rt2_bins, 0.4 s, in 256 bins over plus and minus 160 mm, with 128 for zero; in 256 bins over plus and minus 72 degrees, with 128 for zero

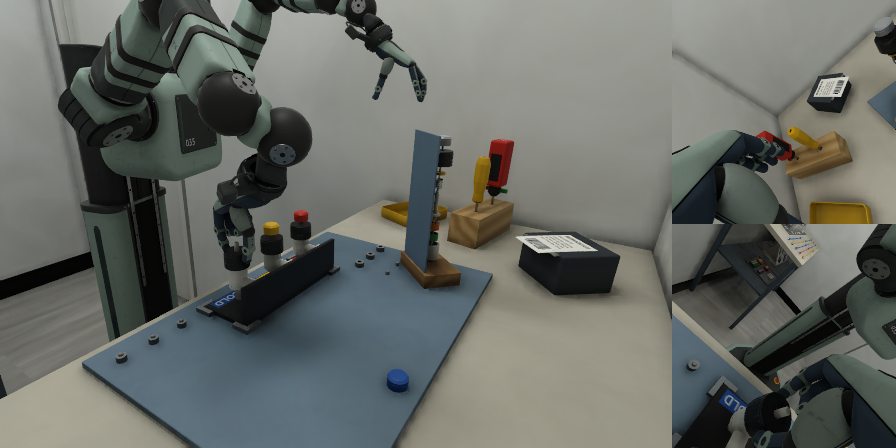R 407 -338 107, 0 0 -100, -90 43 0, 19, tips 11 17 104, 13 61 105, 5 36 56, -9 34 50. L 571 114 318, 0 0 -100, -100 0 0, 81, tips 13 10 103, 18 -89 104, 3 -89 105, -11 -90 102. Base. Camera 691 -817 352, -25 91 -34, 96 27 2

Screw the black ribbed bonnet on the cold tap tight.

0 128 129 128 128 128 44 241 128 128 128 128 128 128 128 128 127 128 128 127 128 128 128 128 128 128 0 128 128 128 128 128 128 128 128 128 128 128 128 128 128 128
